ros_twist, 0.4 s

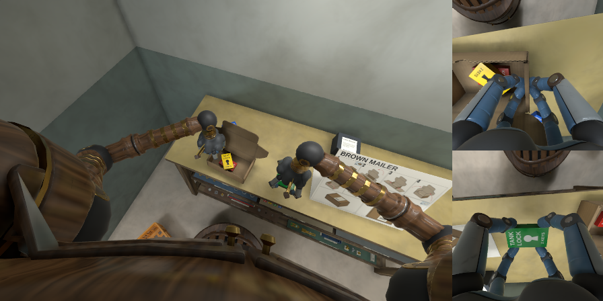R 433 -185 126, 3 -1 -100, 86 51 2, 68, tips 0 -44 178, 44 -3 177, -3 43 177, -45 3 177. L 544 184 63, 5 -2 -100, -45 89 -4, 9, tips 0 14 177, 15 -3 176, 3 -14 177, -12 3 176. Base. Camera 100 14 916, 48 11 -87, 22 -98 0

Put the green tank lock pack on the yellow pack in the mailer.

right_twist: {linear: {x: 0.000, y: 0.000, z: 0.000}, angular: {x: 0.00, y: 0.00, z: 0.00}}
right_gripper: {position: 0.052}
right_thumb: {thumb_x: 0.000, thumb_y: 0.000, thumb_z: -0.002}
right_index: {index_x: 0.000, index_y: 0.000, index_z: 0.000}
right_middle: {middle_x: 0.000, middle_y: 0.000, middle_z: 0.000}
right_ring: {ring_x: 0.000, ring_y: 0.000, ring_z: 0.000}
left_twist: {linear: {x: -0.012, y: 0.010, z: 0.002}, angular: {x: 0.00, y: 0.01, z: 0.28}}
left_gripper: {position: 0.000}
left_thumb: {thumb_x: 0.000, thumb_y: 0.000, thumb_z: 0.000}
left_index: {index_x: 0.000, index_y: 0.007, index_z: 0.000}
left_middle: {middle_x: -0.003, middle_y: 0.000, middle_z: 0.000}
left_ring: {ring_x: 0.000, ring_y: -0.004, ring_z: 0.000}
cmd_vel: {linear: {x: 0.000, y: 0.000}, angular: {z: 0.000}}
